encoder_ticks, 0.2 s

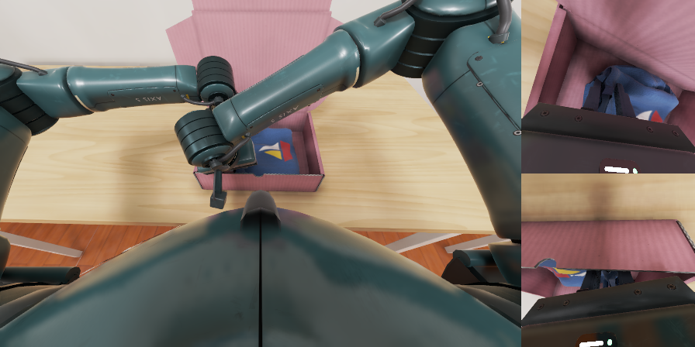R joints 106 -3 -106 111 -105 85 -75, 372 58 817, 47 -9 -88, -12 98 -17, 26. L joints 89 30 -92 109 -112 80 91, 481 60 818, 37 -8 -93, 14 -98 14, 25. Torso joints 250. Base. Head 0 55. Camera 101 0 1167, 57 0 -82, 0 -100 0
3252,2019,840,3306,856,3011,1199,26,3066,2391,1000,3292,773,2954,3085,25,250,0,0,2048,2048,2673

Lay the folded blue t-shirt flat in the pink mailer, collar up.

3249,2012,843,3298,853,3007,1201,41,3068,2399,998,3295,774,2960,3079,40,250,0,0,2048,2048,2673
